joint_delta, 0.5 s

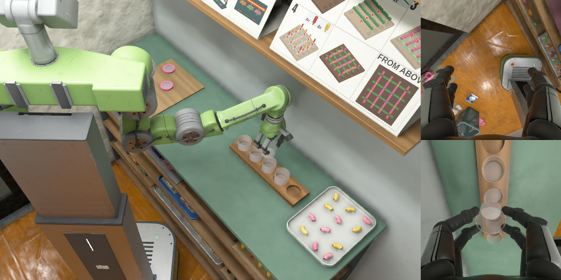R joints 77 -9 82 38 124 143 -84, 185 -627 139, 1 1 -100, -65 76 0, 37, tips 19 -27 146, 18 27 146, -18 27 146, -18 -28 146. L joints 36 -37 60 91 64 -153 118, 316 369 67, 0 0 -100, 0 -100 0, 126, tips 18 74 147, 18 -74 147, -18 -74 147, -18 74 147. Torso joints 733. Base. Camera -760 -451 1333, 63 3 -78, 3 -100 -1

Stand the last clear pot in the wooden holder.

R637717362391545433411486t500509498i500487496m500487496r500515496 L499500500500499500500500 B500500500
